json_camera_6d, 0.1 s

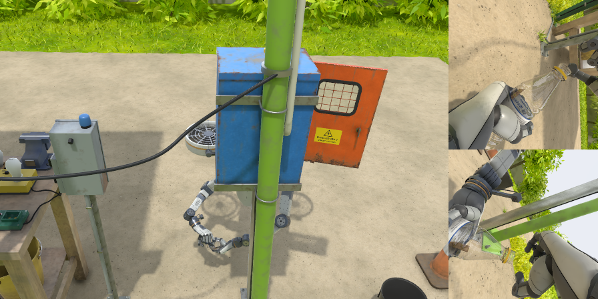R -104 580 2187, 6 100 -7, 85 -9 -52, 26, tips 16 19 109, 16 76 110, 7 44 74, -10 40 66, -21 39 60. L -77 588 2333, -86 -32 41, 40 -91 12, 22, tips 15 -23 123, 20 -66 124, 4 -53 124, -13 -56 120, -28 -88 109. Camera 2029, 3 -82 -57
{"right": {"position": [-0.104, 0.580, 2.187], "rotation": [0.521, 0.025, 0.853, 0.851, -0.087, -0.518], "gripper": 0.026, "thumb": [0.016, 0.019, 0.109], "index": [0.016, 0.076, 0.110], "middle": [0.007, 0.044, 0.074], "ring": [-0.010, 0.040, 0.066], "little": [-0.021, 0.039, 0.060]}, "left": {"position": [-0.077, 0.588, 2.333], "rotation": [-0.330, -0.267, -0.905, 0.397, -0.909, 0.124], "gripper": 0.022, "thumb": [0.015, -0.023, 0.123], "index": [0.020, -0.066, 0.124], "middle": [0.004, -0.053, 0.124], "ring": [-0.013, -0.056, 0.120], "little": [-0.028, -0.088, 0.109]}}

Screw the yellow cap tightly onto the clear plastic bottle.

{"right": {"position": [-0.122, 0.569, 2.164], "rotation": [0.512, -0.007, 0.859, 0.857, -0.065, -0.511], "gripper": 0.038, "thumb": [0.014, 0.010, 0.115], "index": [0.015, 0.084, 0.116], "middle": [0.007, 0.044, 0.074], "ring": [-0.010, 0.040, 0.066], "little": [-0.021, 0.039, 0.060]}, "left": {"position": [-0.077, 0.588, 2.333], "rotation": [-0.330, -0.268, -0.905, 0.397, -0.909, 0.124], "gripper": 0.006, "thumb": [0.015, -0.030, 0.122], "index": [0.021, -0.063, 0.123], "middle": [0.004, -0.051, 0.123], "ring": [-0.013, -0.057, 0.121], "little": [-0.027, -0.088, 0.109]}}
